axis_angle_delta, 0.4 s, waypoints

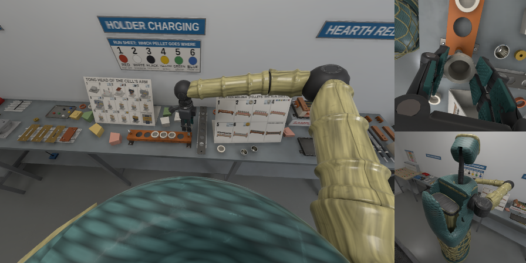R 595 185 1006, -1 -2 -100, 100 4 -1, 44. Base. Camera 121 18 1636, 57 14 -81, 23 -97 0

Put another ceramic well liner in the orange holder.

position: -1.1 4.6 -3.9; rotation: 0.05 -0.02 1.00 6.0; gripper: 4.0
